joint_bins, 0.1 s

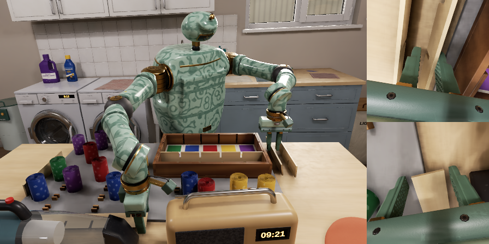R joints 91 60 -82 45 -129 116 -104, 518 -598 18, -12 11 -99, 75 -64 -16, 58. L joints 96 6 -89 74 119 -106 58, 543 -29 34, 1 0 -100, -69 -72 0, 21. Torso joints 277. Base. Camera 1014 -837 504, -73 58 -37, 63 77 -4

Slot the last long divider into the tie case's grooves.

129 128 128 129 128 129 128 78 128 128 128 129 128 128 128 0 128 128 128 128
